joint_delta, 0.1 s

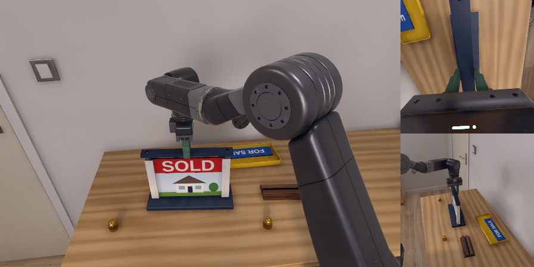R joints -38 43 54 0 82 -50, 581 329 217, 0 0 -100, -100 3 0, 29. Torso joints 412. Camera -43 293 682, 84 -1 -54, -3 -100 -3

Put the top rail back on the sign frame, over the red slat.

R500502505500493500471
